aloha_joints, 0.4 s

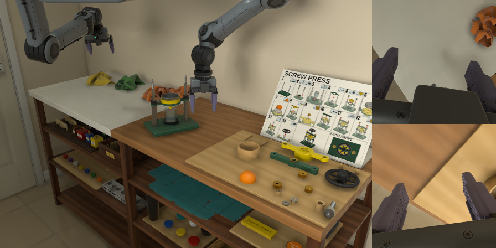R joints 59 46 -107 103 -55 -29 -59, 327 -234 168, 0 -1 -100, 35 -94 1, 74. L joints 12 9 -2 94 3 -73 18, 607 324 320, 54 15 -83, 31 -95 3, 94. Torso joints 781. Base. Camera -896 -480 648, 89 23 -40, 24 -97 -2
[0.209, 0.164, -0.038, 1.646, 0.054, -1.282, 0.321, 1.00, 1.029, 0.802, -1.871, 1.804, -0.955, -0.514, -1.027, 0.78, 0.781, 0.000, 0.000, 0.000]

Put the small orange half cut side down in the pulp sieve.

[0.209, 0.166, -0.040, 1.646, 0.056, -1.282, 0.322, 1.00, 0.923, 1.011, -1.970, 1.889, -0.699, -0.579, -1.312, 0.78, 0.781, 0.000, 0.000, 0.000]
